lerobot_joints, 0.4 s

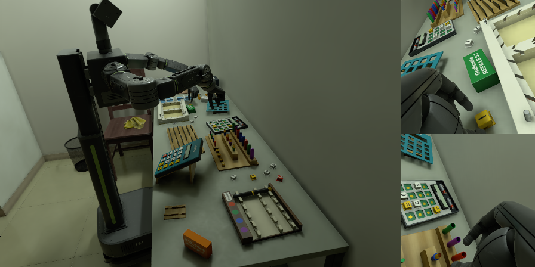R joints 96 84 -96 119 83 -54 12, 473 -321 212, 0 0 -100, 91 42 0, 13, tips 12 21 104, 12 58 105, 6 36 62, -8 34 56, -18 33 50. L joints 78 37 -109 42 143 -78 -89, 548 284 42, -26 -2 -97, -8 100 0, 16, tips 13 -19 105, 13 -59 106, 5 -37 62, -8 -34 56, -18 -33 50. Torso joints 704. Base. Camera 28 -1350 640, 30 84 -45, 93 -36 -7
{"right_j1.pos": 96.3, "right_j2.pos": 84.2, "right_j3.pos": -95.7, "right_j4.pos": 118.6, "right_j5.pos": 83.5, "right_j6.pos": -53.5, "right_j7.pos": 12.0, "right_grip.pos": 16, "right_thumb_x.pos": 12.3, "right_thumb_y.pos": 21.0, "right_thumb_z.pos": 104.4, "right_index_x.pos": 12.5, "right_index_y.pos": 57.6, "right_index_z.pos": 105.3, "right_middle_x.pos": 5.6, "right_middle_y.pos": 36.2, "right_middle_z.pos": 61.9, "right_ring_x.pos": -8.0, "right_ring_y.pos": 33.7, "right_ring_z.pos": 55.7, "right_little_x.pos": -17.6, "right_little_y.pos": 32.8, "right_little_z.pos": 50.3, "left_j1.pos": 78.5, "left_j2.pos": 37.4, "left_j3.pos": -108.6, "left_j4.pos": 42.4, "left_j5.pos": 143.0, "left_j6.pos": -77.9, "left_j7.pos": -89.4, "left_grip.pos": 20, "left_thumb_x.pos": 12.8, "left_thumb_y.pos": -19.3, "left_thumb_z.pos": 104.6, "left_index_x.pos": 12.8, "left_index_y.pos": -59.0, "left_index_z.pos": 105.5, "left_middle_x.pos": 5.5, "left_middle_y.pos": -36.5, "left_middle_z.pos": 62.0, "left_ring_x.pos": -7.9, "left_ring_y.pos": -33.6, "left_ring_z.pos": 55.6, "left_little_x.pos": -17.8, "left_little_y.pos": -32.9, "left_little_z.pos": 50.4, "t1.pos": 704.4, "forward.pos": 0.0, "left.pos": 0.0, "turn_left.pos": 0.0}

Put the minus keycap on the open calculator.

{"right_j1.pos": 96.2, "right_j2.pos": 84.2, "right_j3.pos": -95.7, "right_j4.pos": 118.5, "right_j5.pos": 83.6, "right_j6.pos": -53.5, "right_j7.pos": 11.9, "right_grip.pos": 17, "right_thumb_x.pos": 12.2, "right_thumb_y.pos": 21.3, "right_thumb_z.pos": 104.4, "right_index_x.pos": 12.4, "right_index_y.pos": 57.3, "right_index_z.pos": 105.2, "right_middle_x.pos": 5.6, "right_middle_y.pos": 36.3, "right_middle_z.pos": 62.1, "right_ring_x.pos": -8.0, "right_ring_y.pos": 33.6, "right_ring_z.pos": 55.6, "right_little_x.pos": -17.9, "right_little_y.pos": 33.3, "right_little_z.pos": 49.6, "left_j1.pos": 78.0, "left_j2.pos": 36.1, "left_j3.pos": -108.4, "left_j4.pos": 40.7, "left_j5.pos": 142.7, "left_j6.pos": -78.9, "left_j7.pos": -90.4, "left_grip.pos": 20, "left_thumb_x.pos": 12.7, "left_thumb_y.pos": -19.4, "left_thumb_z.pos": 104.6, "left_index_x.pos": 12.3, "left_index_y.pos": -58.8, "left_index_z.pos": 105.4, "left_middle_x.pos": 5.5, "left_middle_y.pos": -36.6, "left_middle_z.pos": 62.2, "left_ring_x.pos": -8.0, "left_ring_y.pos": -33.6, "left_ring_z.pos": 55.6, "left_little_x.pos": -17.6, "left_little_y.pos": -32.9, "left_little_z.pos": 50.5, "t1.pos": 704.4, "forward.pos": 0.0, "left.pos": 0.0, "turn_left.pos": 0.0}
